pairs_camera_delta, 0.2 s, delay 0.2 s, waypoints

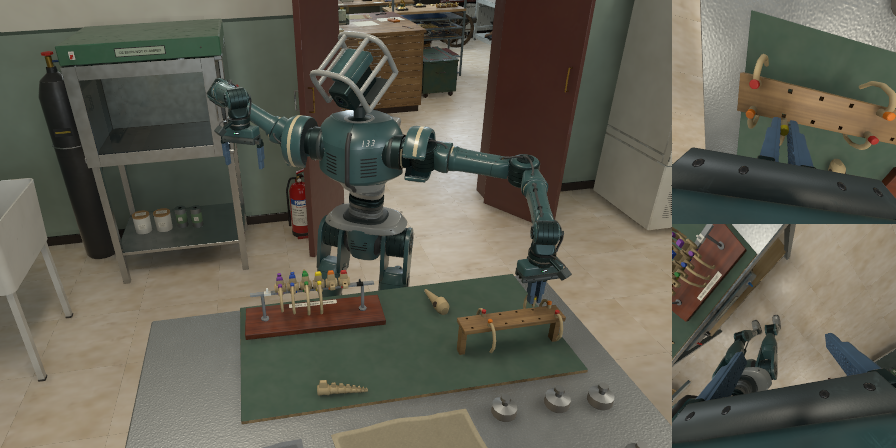R -292 -196 1733, 3 87 49, -93 -15 33, 110. L 548 205 1496, 4 87 49, -99 11 -12, 11. Base. Camera 1079, -3 -87 -49

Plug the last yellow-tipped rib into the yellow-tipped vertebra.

R: position x=+0 y=+0 z=+0 | L: position x=-18 y=-43 z=-20 rotation rx=+0.0 ry=-0.2 rz=-0.1 grip=-11 | base forward=+0 left=+0 turn_left=+0.0
